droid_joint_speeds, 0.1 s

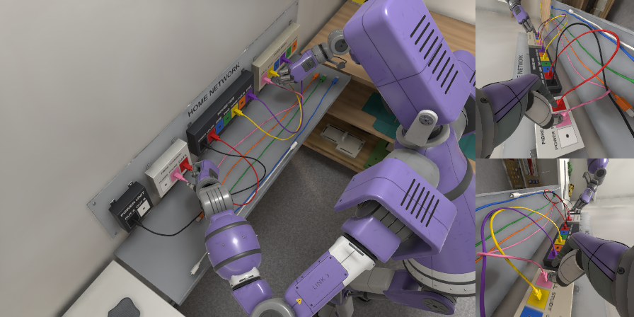R joints 56 62 -27 109 88 -45 -87, 563 -235 152, 77 2 -64, -3 100 -1, 6, tips 15 33 124, 16 63 125, 7 43 73, -10 40 65. L joints 51 65 -25 115 69 -42 -62, 559 261 151, 74 16 -65, -20 98 1, 7, tips 16 -32 124, 15 -64 126, 7 -43 68, -10 -42 61. Torso joints 411. Base. Camera 99 631 1077, 35 -45 -82, -81 -58 -3

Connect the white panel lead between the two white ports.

[-0.24, 0.17, 0.05, 0.52, -1.09, 0.28, 1.37, 0.91, 0.000, 0.000, 0.000, 0.000, 0.000, 0.000, 0.000, 0.000, 0.000, 0.000, 0.000, 0.000, -0.19, -0.18, 0.16, 0.52, -1.32, -0.59, 1.35, 0.92, 0.000, 0.000, 0.000, 0.000, 0.000, 0.000, 0.000, 0.000, 0.000, 0.000, 0.000, 0.000, -0.008, 0.000, 0.000, 0.00]
